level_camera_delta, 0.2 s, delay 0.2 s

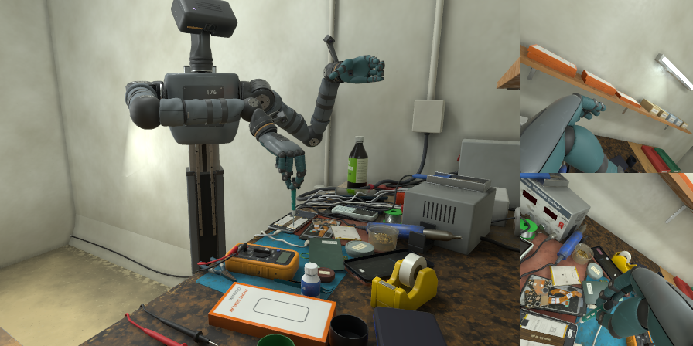R 79 210 812, 9 99 -8, 70 -12 -70, 1, tips 15 38 124, 25 56 125, 7 53 125, -10 43 56, -22 42 51. L 249 -70 922, -39 24 -89, -87 23 44, 96, tips 15 12 123, 21 -106 124, 4 -106 125, -13 -107 122, -28 -104 102. Camera 342, 0 22 98, 100 1 0

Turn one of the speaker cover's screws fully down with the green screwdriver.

R500501502500428500499t501514495i497490497m499495498r500500500l500500500 L501500500500500500500
